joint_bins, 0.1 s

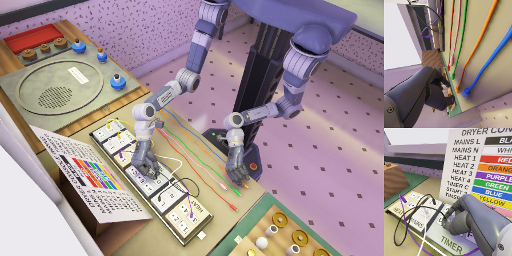R joints -14 39 2 57 34 -56 7, 629 57 72, -10 63 -77, 99 16 0, 0, tips 16 35 124, 17 56 126, 7 45 63, -10 42 56, -22 42 51. L joints -2 -14 -18 106 -67 -75 15, 375 295 33, -7 82 -57, -99 -11 -4, 12, tips 14 -28 124, 15 -66 126, 7 -44 74, -10 -40 66, -21 -39 60. Torso joints 575. Base. Camera 883 437 920, -47 -41 -78, -71 70 7

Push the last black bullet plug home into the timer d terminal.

128 128 128 127 128 129 128 0 128 128 128 128 128 128 128 128 128 128 128 128 128 128 128 128 128 128 128 128 128 128 31 128 128 128 128 128 128 128 128 128 128 128 128 128 128 128 128 128 128 128
